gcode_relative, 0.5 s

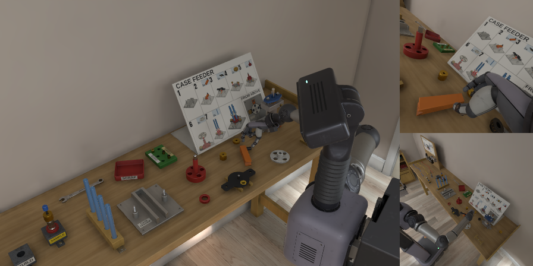R 492 -404 59, 15 35 -93, 99 -2 15, 18, tips 12 18 105, 12 61 105, 6 37 62, -8 34 55. Base. Camera -138 742 1079, 48 -64 -60, -81 -59 -3

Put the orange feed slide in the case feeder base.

G91 G1 X0.9 Y-12.2 Z-7.1 A11.3 B2.0 C-22.0 S18.7
